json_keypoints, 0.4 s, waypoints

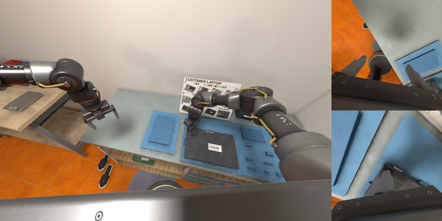R 521 -202 881, 1 0 -100, 50 -87 0, 0. L 454 297 1099, 0 -1 -100, 54 -84 1, 110. Base. Camera 115 -3 1593, 63 -3 -78, -5 -100 0
{"right": {"points": [520.4, -201.8, 1000.8, 516.4, -193.1, 880.8, 526.3, -210.4, 880.8]}, "left": {"points": [453.6, 297.5, 1219.4, 488.7, 242.1, 1099.8, 419.0, 351.8, 1099.1]}, "base": [0.0, 0.0, 0.000]}

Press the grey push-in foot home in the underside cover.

{"right": {"points": [520.0, -201.7, 989.4, 515.6, -192.9, 869.4, 525.5, -210.3, 869.4]}, "left": {"points": [454.6, 297.3, 1219.0, 489.5, 241.8, 1099.3, 419.9, 351.6, 1098.7]}}
